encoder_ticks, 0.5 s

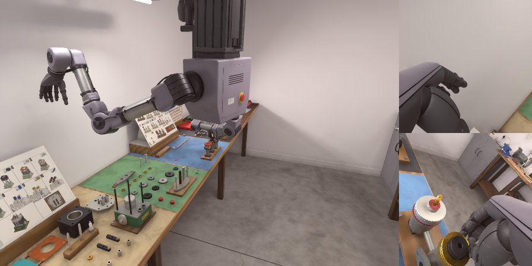R joints 6 18 80 -13 -109 121, 348 -501 923, -3 0 -100, -63 -78 2, 0, tips 2 51 116, 22 63 126, 5 55 123, -12 43 56, -28 40 51. L joints 56 27 95 28 -114 3, 590 424 1367, 0 0 -100, -100 0 0, 96, tips 15 12 123, 26 -105 124, 5 -106 125, -16 -106 122, -40 -102 103. Torso joints 789. Base. Camera -589 918 1618, 56 -75 -35, -80 -60 0
2119,2255,2964,1898,803,3424,0,2,51,116,22,63,126,5,55,123,-12,43,56,-28,40,51,2689,2350,3134,2361,749,2078,96,15,12,123,26,-105,124,5,-106,125,-16,-106,122,-40,-102,103,789,0,0,2048

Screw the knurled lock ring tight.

2097,2251,2997,1867,880,3317,55,20,6,124,23,78,125,5,77,125,-12,40,66,-27,38,59,2689,2350,3134,2361,749,2079,96,15,12,123,26,-105,124,5,-106,125,-16,-106,122,-40,-102,103,788,0,0,2048
